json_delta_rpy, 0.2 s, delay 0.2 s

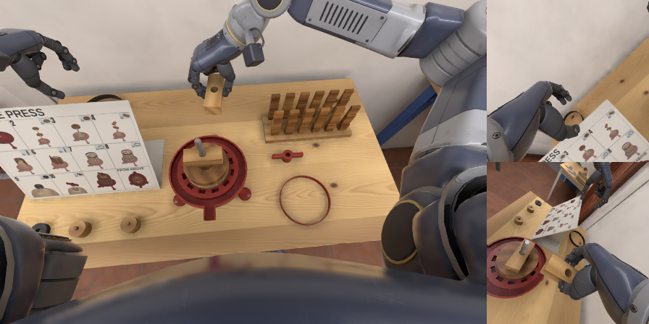R 459 30 300, 0 0 -100, 14 99 0, 32, tips 15 24 124, 24 71 125, 6 72 125, -10 42 56, -22 42 51. L 470 339 354, 17 -4 -98, -96 21 -17, 52, tips 15 -13 124, 24 -80 126, 6 -80 125, -10 -40 66, -21 -39 60. Base. Head -5 65. Camera 94 -4 683, 42 -4 -91, -9 -100 0

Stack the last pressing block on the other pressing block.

{"right": {"position": {"x": -40.5, "y": 18.4, "z": -2.8}, "rotation": {"roll": -0.1, "pitch": 0.4, "yaw": 2.9}, "grip": 0.18}}
